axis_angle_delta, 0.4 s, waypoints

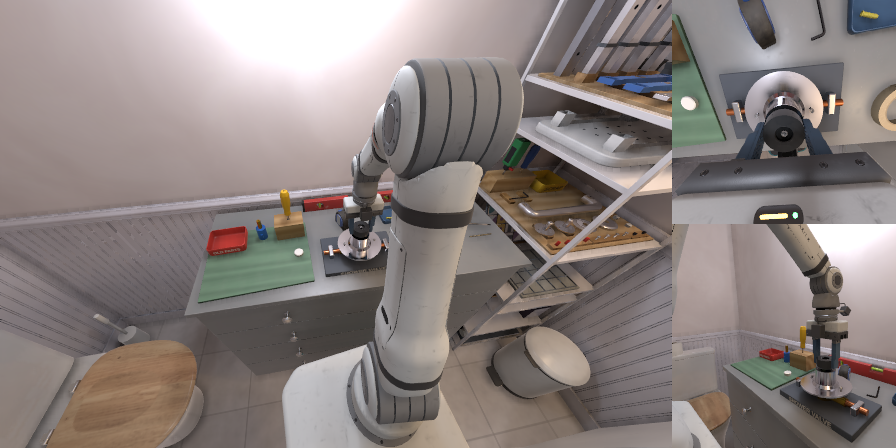R 473 -93 132, 0 -1 -100, -12 -99 1, 52. Base. Camera 2 127 664, 68 -20 -70, -28 -96 0

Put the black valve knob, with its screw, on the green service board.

position: 0.0 0.1 1.7; rotation: 0.36 0.76 -0.54 0.4; gripper: 4.2
base: 0.1 0.0 0.0
